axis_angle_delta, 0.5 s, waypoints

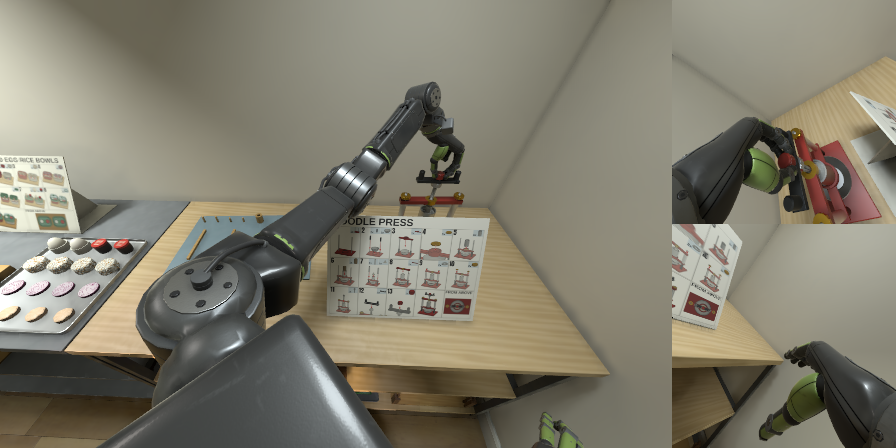R 367 -135 72, 58 0 -81, 81 -2 58, 96, tips 15 -12 123, 21 106 124, 4 106 125, -13 107 122, -28 104 102. L 679 329 309, -1 1 -100, -86 50 1, 16, tips 17 -32 124, 24 -61 124, 6 -64 125, -10 -41 57, -22 -41 51. Base. Head 51 43. Camera 74 64 647, 46 58 -68, 78 -63 0

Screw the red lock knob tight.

right position: 0.0 0.0 0.0; rotation: 0.62 0.79 0.00 0.1; thumb: 0.0 0.0 0.0; index: 0.0 0.0 0.0; ring: 0.0 0.0 0.0
left position: 0.1 0.1 0.0; rotation: -0.65 0.43 0.63 0.1; gripper: 2.1; thumb: 0.0 0.3 0.0; index: 0.0 -0.3 0.0; middle: 0.0 -0.3 0.0; ring: 0.0 0.0 0.0; little: 0.0 0.0 0.0
base: 0.0 0.0 0.0
head: -0.2 -0.1
